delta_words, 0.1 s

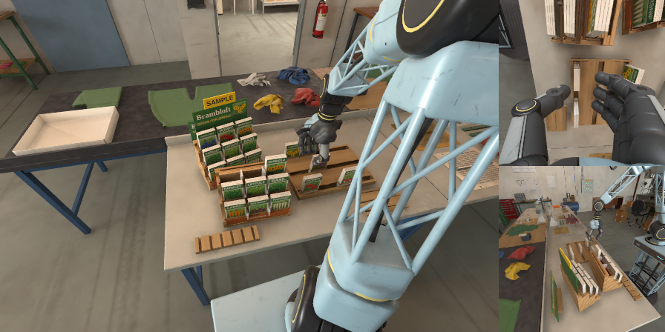R 242 598 624, -3 100 7, -23 -8 97, 41, tips 0 -33 176, 30 31 178, 0 31 178, -30 31 178. Base. Camera 858, 0 73 68, 100 0 0

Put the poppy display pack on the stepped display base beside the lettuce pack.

R right 24 down 49 away 2 tipright 1 open 1t500499500i500500500m500501500r500500500 B500500500
